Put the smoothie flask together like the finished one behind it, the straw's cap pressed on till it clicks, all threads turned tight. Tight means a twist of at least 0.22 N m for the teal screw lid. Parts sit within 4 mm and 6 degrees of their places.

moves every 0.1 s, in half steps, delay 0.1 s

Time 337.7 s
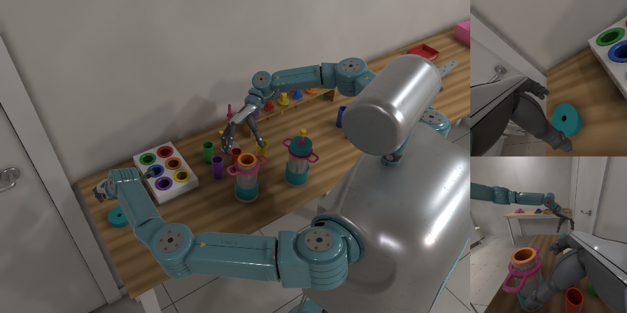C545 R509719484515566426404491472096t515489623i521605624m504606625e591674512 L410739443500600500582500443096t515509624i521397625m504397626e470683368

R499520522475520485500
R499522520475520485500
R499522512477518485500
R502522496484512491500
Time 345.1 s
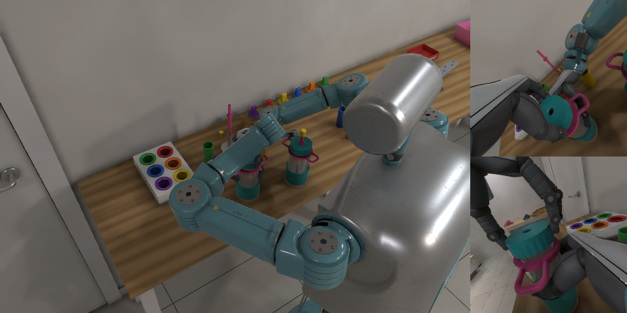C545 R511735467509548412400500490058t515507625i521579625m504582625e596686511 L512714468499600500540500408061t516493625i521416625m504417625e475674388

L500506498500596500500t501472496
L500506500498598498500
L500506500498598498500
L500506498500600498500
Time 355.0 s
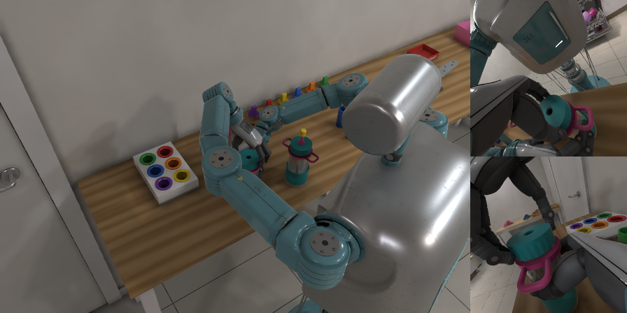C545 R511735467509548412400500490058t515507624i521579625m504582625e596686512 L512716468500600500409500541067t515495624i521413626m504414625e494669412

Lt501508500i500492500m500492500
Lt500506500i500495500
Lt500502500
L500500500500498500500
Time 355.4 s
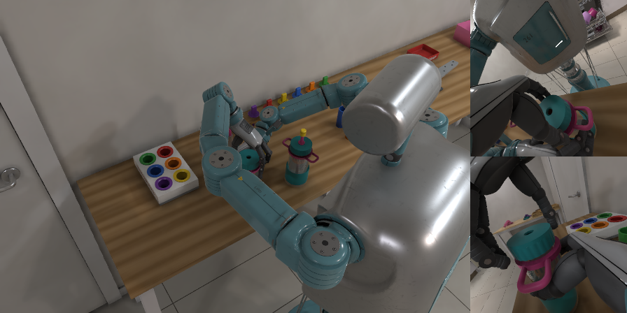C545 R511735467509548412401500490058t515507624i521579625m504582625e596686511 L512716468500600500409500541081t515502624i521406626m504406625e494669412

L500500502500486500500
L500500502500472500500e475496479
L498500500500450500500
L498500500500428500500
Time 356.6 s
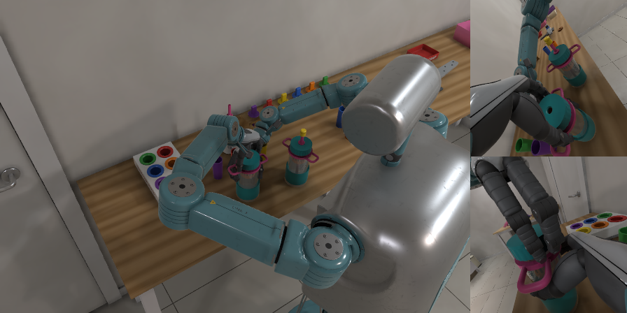C545 R511735467509548412401500490058t515507624i521579625m504582625e596686512 L511716468499600500448499414080t515501624i521406626m504406625e473659383

L502500500500426500500e506470498
L502502500500420500500e502508508
L500500502500412500500e505520522
L498498502502406500500
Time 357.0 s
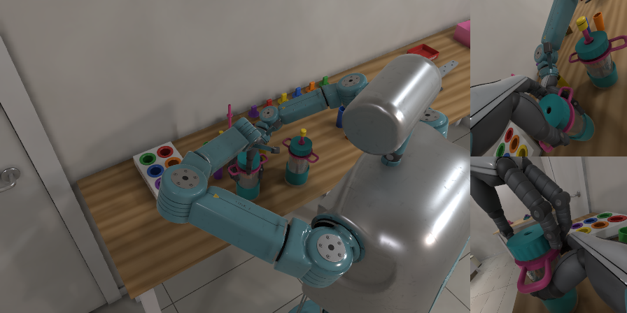C545 R511735467509548412401500490058t515507624i521579625m504582625e596686511 L512716468500600499511499401080t515501624i521406626m504406625e474653384

L498498502502402500500
L500500502500402500500
L500500502500402500500e550494575
L500500502500402500500
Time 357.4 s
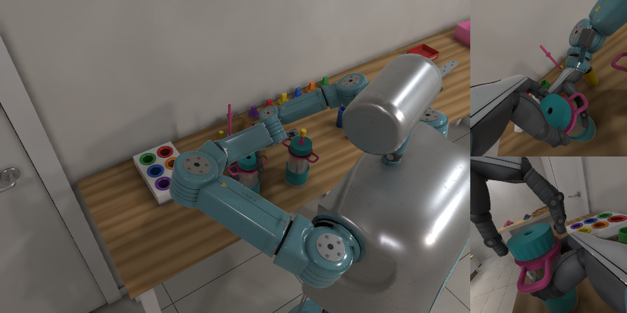C545 R511735467509548412401500490058t515507624i521579625m504582625e596686511 L512716468501600500573500432080t515501624i521406626m504406625e482653397

L500500500500402502500e560490569
L502500500498406500500
L502500500498414500500
L500500500500430500500
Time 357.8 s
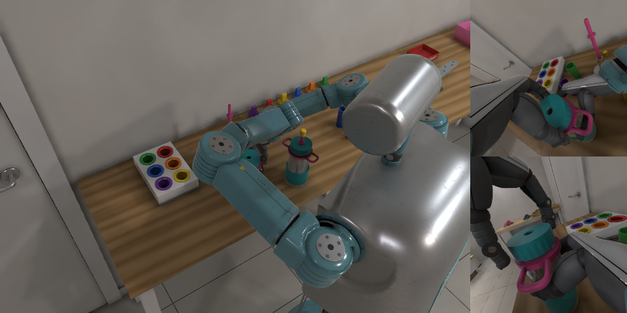C545 R511735467509548412401500490058t515507624i521579625m504582625e596686511 L512716468501600500600499493080t515501624i521406626m504406625e493654410

L500500500500448502500
L500500500500470502500
hold
hold
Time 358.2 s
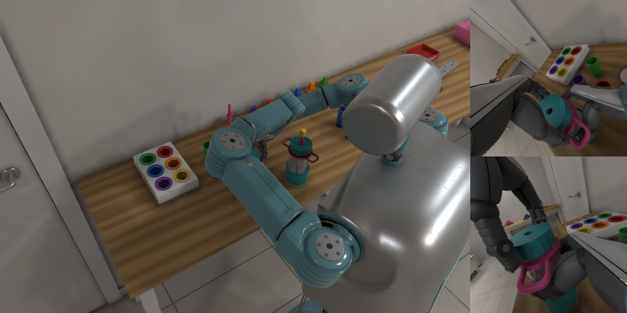C545 R511735467509548412401500490058t515507624i521579625m504582625e596686511 L512716468500600500598500519080t515501624i521406626m504406625e497656414

Lt500499500i500501500m501502500
Lt500493500i500506500m501507500
Lt500488500i500511500m500512500
Lt500489500i500511500m500512500
Lt500489500i500511500m500512500
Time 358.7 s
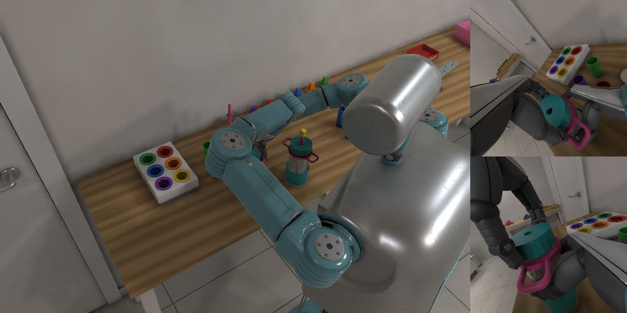C545 R511735467509548412401500490058t515507624i521579625m504582625e596686511 L512716468500600500598500518068t515495625i521412626m504413625e497656414

Lt500493500i500504500m500502500
Lt501481499i499510500m500504499
Lt501470496i499516498m500508498
Li499518498
L500500498500510498500t502470495i499520497m500512497
L500500498500526498500
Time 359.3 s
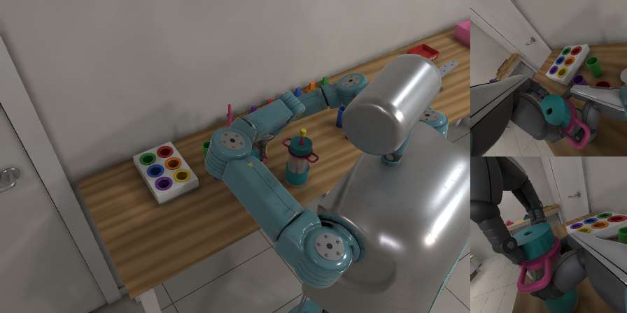C545 R511735467509548412401500490058t515507624i521579625m504582625e596686512 L512716468500600500599500517062t515491625i521415626m504415625e496656413

L500500500500546500500t501470495m501512498e469510476
L500500500500566500500
L500500500500582500500
L500500500500588500500
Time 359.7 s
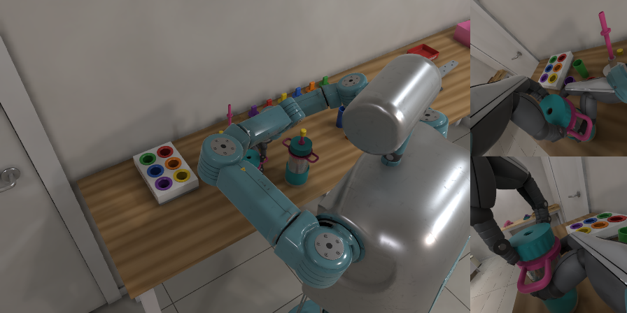C545 R511735467509548412400500490058t515507624i521579625m504582625e596686511 L512716468500600500598500478061t516492625i521415625m504416625e489656406

L500500500500590500500
L500502500500592498500
L500502498500592498500e452504429
L500500498500592500500
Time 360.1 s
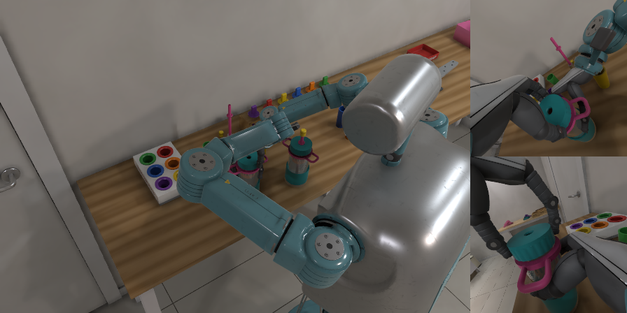C545 R511735467508548412400500490058t515507624i521579625m504582625e596686512 L512716468500600500563500422061t516492625i521415625m504416625e478656392

L500500500500592500500e465504436
L500502500500592498500
L500502498500588498500
L500500500500584498500t500470495
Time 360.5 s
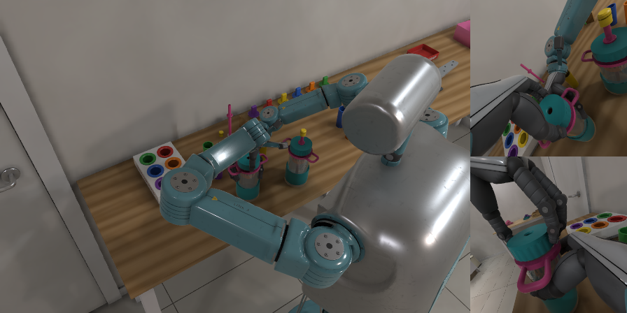C545 R511735467509548412400500490058t515507624i521579625m504582625e596686511 L512716468500600500501500400061t516491625i521415625m504416625e472658382

L500500502500582500500
L500500500500580500500
L500500500500582500500
L500500500500588500500
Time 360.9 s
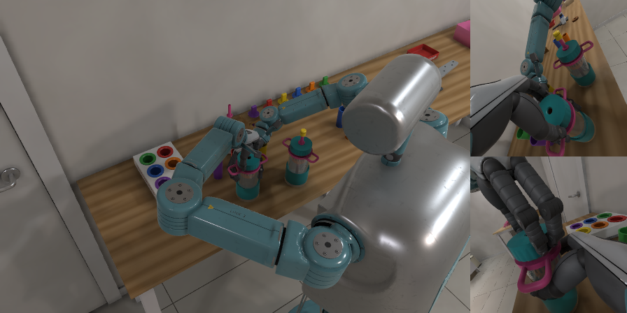C545 R511735467509548412400500490058t515507624i521579625m504582625e596686511 L512716468500600500445500417061t515491625i521415625m504415625e472665383

L500500500500592500500
L500500500500594500500e536522568
L502500500502592500500
L502500500502588500500
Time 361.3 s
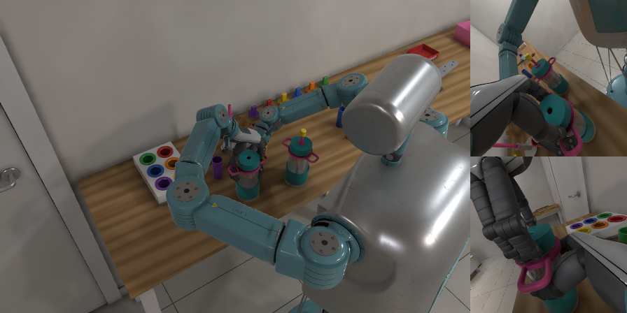C545 R511735467509548412400500490058t515507624i521579625m504581625e596686512 L512716468501600499405500469061t515492625i521415625m504416625e479671396

L500500500500578500500e554492569
L500500500500562500500
L500500500500544502500t497470495i500519498m501510498
Rm501491499 L500502498500524502500
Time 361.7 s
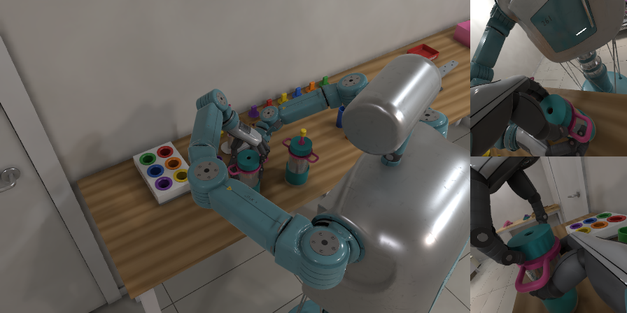C545 R511735467508548412400500491058t517506624i520579625m504581625e597686512 L512716468502600500402502518061t521492625i520416625m503417625e489670408

L500502498t491470495
hold
Lt490469495i501519498
Rt498520498i500487498m500495499 Lt495480498i501512499m501506499
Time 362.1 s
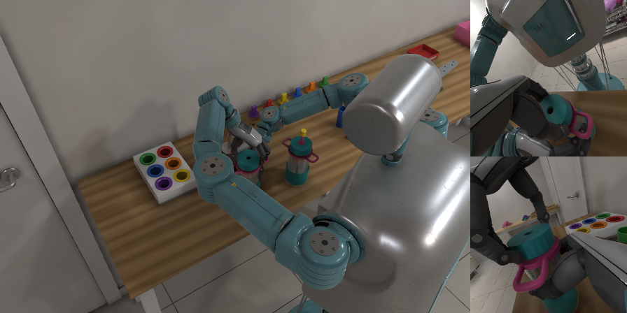C545 R511735467507548412400499492058t518506624i520579625m504580625e597686512 L512716468501600500403501523061t521492625i520416625m503417625e489670408

Rt499505500i500497500m500499500 Lt498495500i500503500m500501500
Rt500499500i500501500m500501500 Lt500501500i500499500m500499500
Rt500499500i500501500m500501500 Lt500501500i500499500m500499500
Rt500499500i500502500m500502500 Lt500501500i500498500m500498500
Rt500498500i500502500m500503500 Lt500502500i500497500m500498500
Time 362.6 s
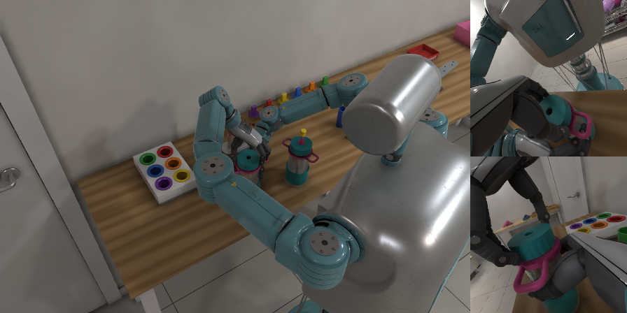C545 R511735467508548412400500491063t517504624i520581625m504582625e596686512 L512716468501600500403501525066t521495625i520414625m503415625e489670408

Rt500494500i500509500m500508500 Lt499506500i500494500m501492500
Rt499489500i500515500m500513500 Lt497507500i501493500m501491500
Rt499487499i501518500m500516500 Lt496505500m501493500
Rt499492499i501513500m500513500 Lt496501500
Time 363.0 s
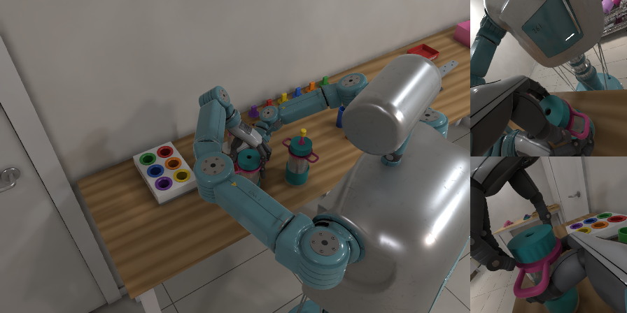C545 R511735467509548412400500490089t516492624i521597626m504596625e596686511 L512716468501600500403501525080t518501625i521406625m504406625e490670408

Rt499498500
Lt498499500
R500496504 L500492500
R499488522 L500474500e500480502
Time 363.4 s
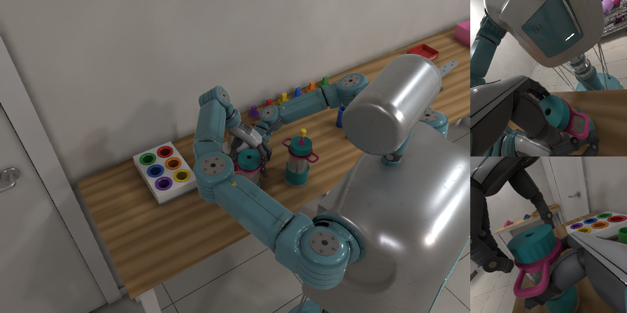C545 R511735467509548412401500490096t516490624i521602626m504603625e596686511 L512716468500600499403501525080t516501625i521406625m504405625e490670408

R496478542 L500458500e500470500
R495470558 L500454500
R495466562 L500462500
R495470554 L500478500
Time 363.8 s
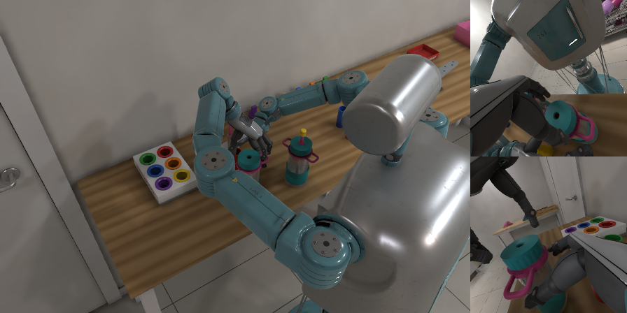C545 R510730476509548412400500490096t515490624i521601626m504603625e595684512 L512708468500600500403500525080t515501625i521406625m504405625e490665408

R496480536
R497492518
hold
hold
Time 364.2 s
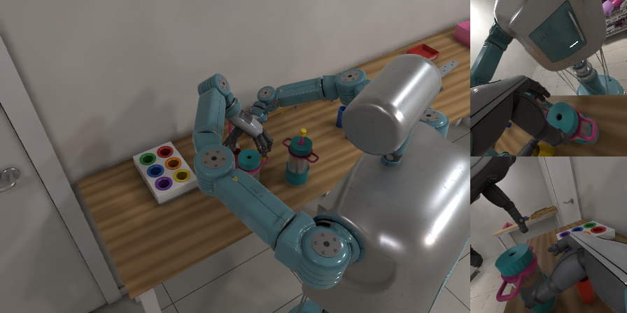C545 R509726483509547412401500490096t515490624i521601626m504603625e594682512 L512706468501600500403501525080t515501625i521406625m504405625e490664409

hold
Rm500498500
Rt500499500i498503499m500478497
Rt500498499i496504498m500456483
Ri495504498m502449460
Rt500499500m502466456
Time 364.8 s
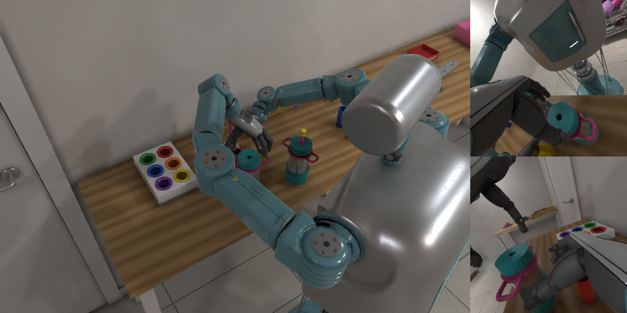C545 R509726483509548412401500490076t515488623i517602625m504557606e594682512 L512706468501600500403501525080t515501625i521406625m504405625e490664409

Rm502486469
Ri499503499
hold
Rt500501500i500498500
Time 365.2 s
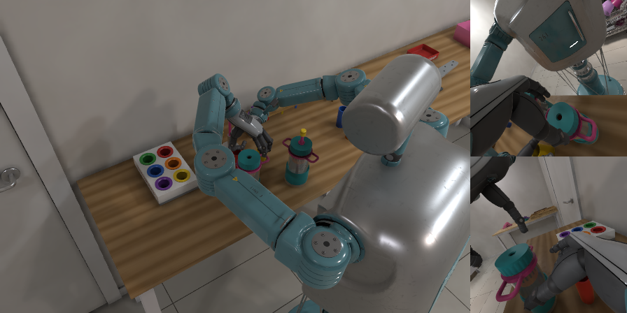C545 R509726483509548412401500490070t515488623i515604624m506543575e594682512 L512706468501600500403501525080t515501625i521406625m504405625e490664409

R502492508498506500500t500506501i500491501m500500499 L490500491
R505484518496512502500t500512501i500488501 L479500477
R508472531492522504500t500515501i500487500 L464500460
R508462538490528505500t500513500i500488500 L451500447
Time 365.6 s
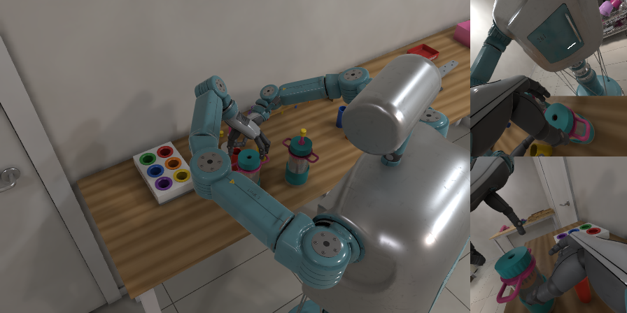C545 R510723486500545411400498499052t516500625i516591625m506543574e599681514 L508706463500600500403500525080t515501625i521406625m504405625e485664404

R510456545488532507500t500512500i500488500 L447500443e457498446
R512456545488534507500t500512500i500487500 L449500443
R511458547488534507500t500512500i500488500 L458500454
R511456547488534507500t500510500i500495500 L470502466
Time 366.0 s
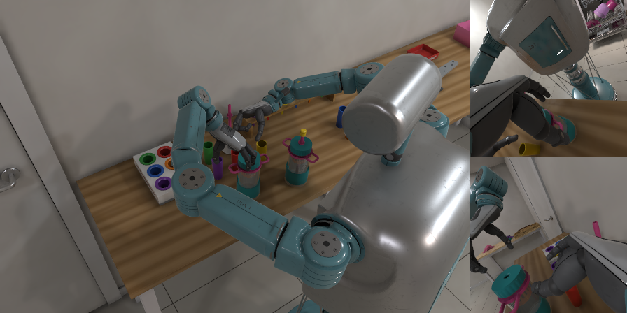C545 R511713496476537410403494523029t515515625i516575625m506543574e612679517 L497706452500600500403500525080t515501625i521406625m504405625e477665393

R512458545488534507500t500499500 L483502481
R512458545488534507500t500505499i500491499m500500499 L492500494
R510456545488534507500t500501500i500498500m500501500
R510456545488534505500t500504500m500500501
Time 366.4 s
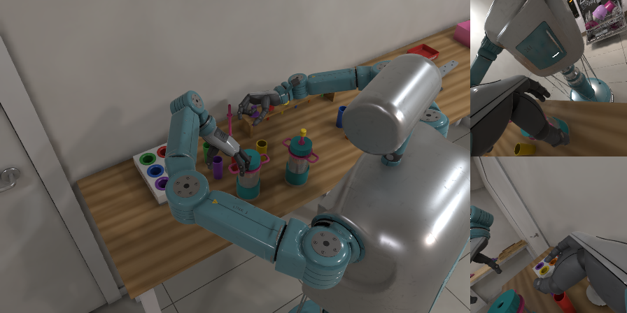C545 R512704506452527416412493548021t516520624i516569625m506544574e624678518 L495706449501600500403501525080t515501625i521406625m504405625e476665390

R510456543488534505500t500509499i500493499m500500499
R510456543488534507500t499500500i500501500m500500499
R510458543488532507500t500499500m500500501
R510458545488532507500m500500501
